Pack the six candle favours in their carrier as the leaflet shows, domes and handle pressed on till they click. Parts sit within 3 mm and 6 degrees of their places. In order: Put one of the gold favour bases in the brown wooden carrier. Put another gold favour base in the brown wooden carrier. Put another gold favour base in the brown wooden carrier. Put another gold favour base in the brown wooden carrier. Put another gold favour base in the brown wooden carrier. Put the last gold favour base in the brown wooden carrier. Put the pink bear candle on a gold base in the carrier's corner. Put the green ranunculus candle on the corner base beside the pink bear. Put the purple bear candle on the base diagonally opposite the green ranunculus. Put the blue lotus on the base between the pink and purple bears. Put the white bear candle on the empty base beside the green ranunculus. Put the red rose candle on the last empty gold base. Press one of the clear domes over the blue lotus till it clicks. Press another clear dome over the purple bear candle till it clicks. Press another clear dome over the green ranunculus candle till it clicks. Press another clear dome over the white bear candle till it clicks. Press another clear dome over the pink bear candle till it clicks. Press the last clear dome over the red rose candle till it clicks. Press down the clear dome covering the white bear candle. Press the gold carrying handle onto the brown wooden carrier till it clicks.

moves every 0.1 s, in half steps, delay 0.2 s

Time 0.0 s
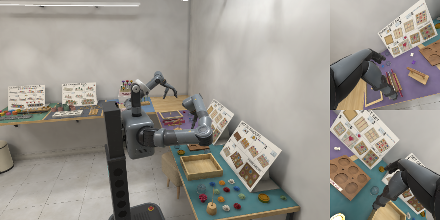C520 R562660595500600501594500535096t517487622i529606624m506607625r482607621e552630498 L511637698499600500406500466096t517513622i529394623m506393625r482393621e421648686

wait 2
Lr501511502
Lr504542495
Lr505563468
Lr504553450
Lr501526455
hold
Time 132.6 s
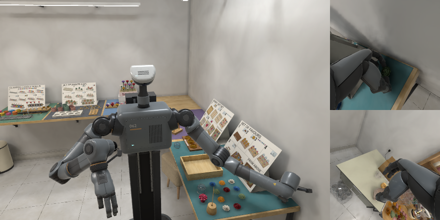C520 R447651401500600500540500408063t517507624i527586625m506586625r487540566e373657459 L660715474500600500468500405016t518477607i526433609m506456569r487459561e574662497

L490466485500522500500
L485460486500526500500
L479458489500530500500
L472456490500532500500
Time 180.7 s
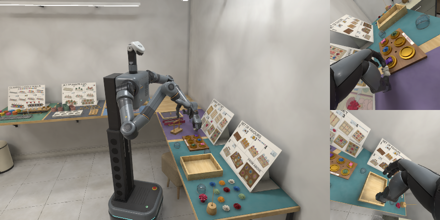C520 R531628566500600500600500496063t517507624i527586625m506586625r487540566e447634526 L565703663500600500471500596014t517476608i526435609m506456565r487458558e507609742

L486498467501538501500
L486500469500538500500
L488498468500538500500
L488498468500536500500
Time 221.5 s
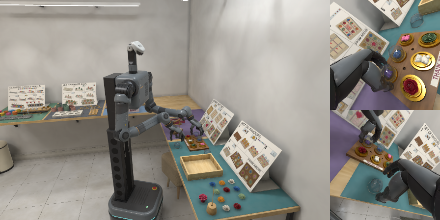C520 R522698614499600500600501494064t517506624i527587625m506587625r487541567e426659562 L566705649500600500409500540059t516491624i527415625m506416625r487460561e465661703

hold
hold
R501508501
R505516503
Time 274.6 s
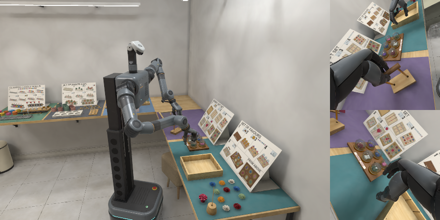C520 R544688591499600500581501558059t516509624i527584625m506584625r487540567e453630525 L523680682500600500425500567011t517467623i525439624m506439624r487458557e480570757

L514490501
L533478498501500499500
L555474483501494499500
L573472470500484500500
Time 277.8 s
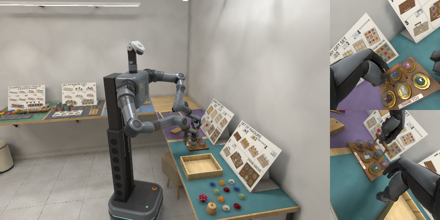C520 R545688591499600500581501558059t516509624i527584625m506584625r487540567e453630525 L559682630500600501401501483010t516466623i525439625m506439625r486457557e532597709

L498510504
L499510501
L497510500
L497508500
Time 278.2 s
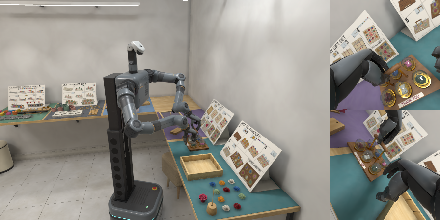C520 R544688591499600500581501558059t516509624i527584625m506584625r487540567e453630525 L559684631500600502401500483010t516466623i525439625m506439625r486457557e531598709

hold
L501504499
hold
L500500500
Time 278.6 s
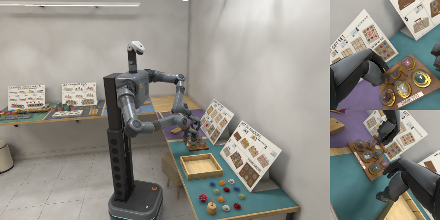C520 R544688591499600500581501558059t516509624i527584625m506584625r487540567e453630525 L559685631500600502401501483010t516466623i525439625m506439625r486457557e531599708

hold
hold
L499502499
hold
hold
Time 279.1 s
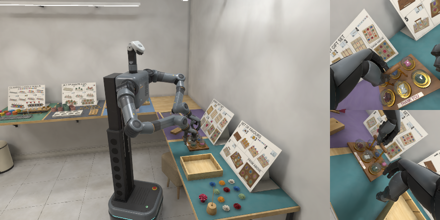C520 R545688591499600500581501558059t516509624i527584625m506584625r487540567e453630525 L559685631500600502401500483010t516466623i525439625m506439625r486457557e531599708

L500496500
L501488499
L503482500501498499500
L501480501
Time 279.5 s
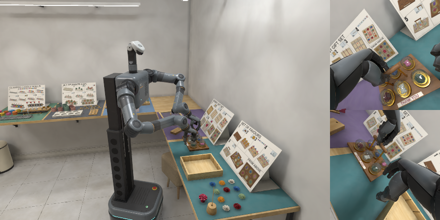C520 R544688591499600500581501558059t516509624i527584625m506584625r487540567e453630525 L559685631500600502401500483010t516466623i525439625m506439625r486457557e531599708

L500486500
hold
hold
hold
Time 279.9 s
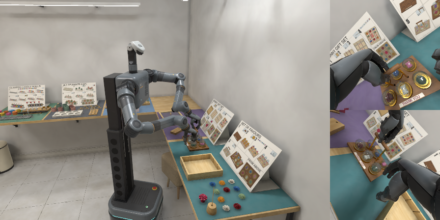C520 R544688591499600500581501558059t516509624i527584625m506584625r487540567e453630525 L559682631501600502402501482010t516466623i525439625m506439625r486457557e531597709

L500504500500500497500
L500508503498502494500
L498510504496502493500
L497510503
L497512500t503486496i499509497
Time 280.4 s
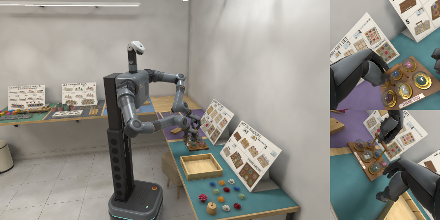C520 R545688591499600500581501558059t516509624i527584625m506584625r487540567e453630525 L559683631503600502402503483010t516466623i525439625m506439625r486457557e531598709

L499510499
L497508500
L500504500
L501502499
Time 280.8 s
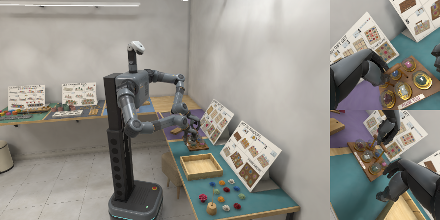C520 R545688591499600500581501558059t516509624i527584625m506584625r487540567e453630525 L559685631504600501402505483010t517466623i525439625m506440625r486457557e531600709

L503502500
L504502502
L503502503
L499504501
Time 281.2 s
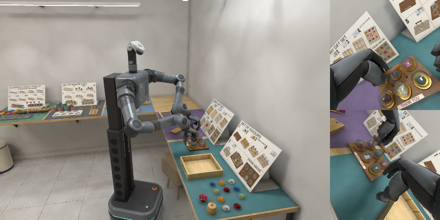C520 R544688591499600500581501558059t516509624i527584625m506584625r487540567e453630525 L559685631505600501402505483010t517467623i525440625m506440625r486457557e531600709

L497506500
L500500500
hold
hold
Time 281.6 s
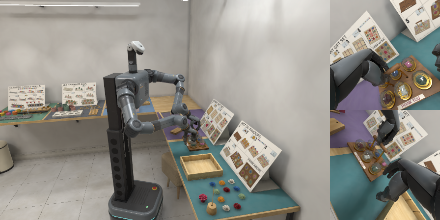C520 R544688591499600500581501558059t516509624i527584625m506584625r487540567e453630525 L559686631505600501402505483010t517467623i525440625m506440625r486457557e531600709

L500500500
hold
hold
L499494501
L499486501t501485495
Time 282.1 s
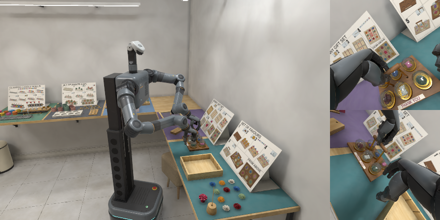C520 R544688591499600500581501558059t516509624i527584625m506584625r487540567e453630525 L559685631504600501402504483010t517467624i525440625m506440625r486457557e531600709

L499478499
L497478500501502499500
L497486500
hold
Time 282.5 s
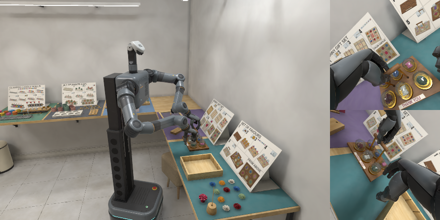C520 R545688591499600500581501558059t516509624i527584625m506584625r487540567e453630525 L559683631504600501402505483010t516467623i525440625m506440625r486457557e531599710

hold
hold
L501502501
L503506500499500501500
L501510499498500504500
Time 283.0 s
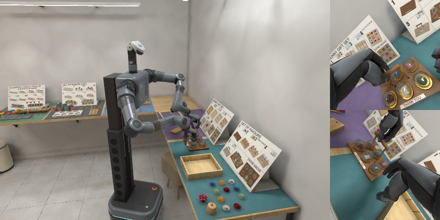C520 R545688591499600500581501558059t516509624i527584625m506584625r487540567e453630525 L559681631505600501401505484010t516467623i525440625m506440625r486457557e531598710

L501510499
L501510499500500503500
L501510499
L500510500
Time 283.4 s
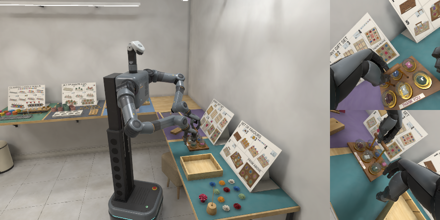C520 R545688591499600500581501558059t516509624i527584625m506584625r487540567e453630525 L559683631503600501401503484010t516467623i525440625m506440625r486457557e531599710

L497510500
L496506498
L499502499
L503502500
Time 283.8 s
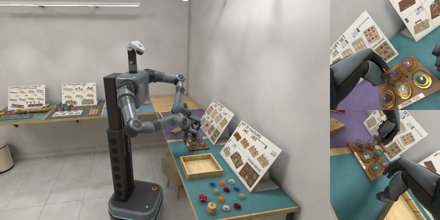C520 R545688591499600500581501558059t516509624i527584625m506584625r487540567e453630525 L559685631502600501401502484010t516467623i525440625m506440625r486457557e530600710

L504502502
L504500504
L501500504
L497502503
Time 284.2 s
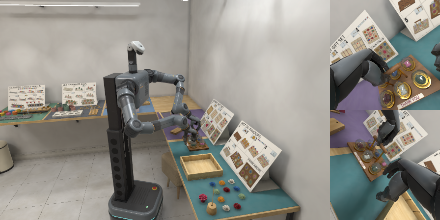C520 R545688591499600500581501558059t516509624i527584625m506584625r487540567e453630525 L559686631502600501401502484010t516466623i525440625m506440625r486457557e530601709

L497506500
L499508499
L500506497
hold
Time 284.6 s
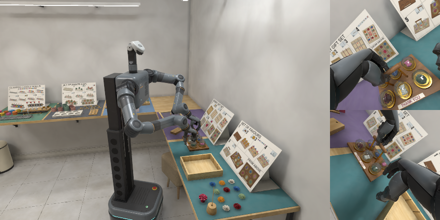C520 R544688591499600500581501558059t516509624i527584625m506584625r487540567e453630525 L559687631502600501401502484010t516466623i525440625m506440625r486457557e530601710

L500500500
hold
hold
hold
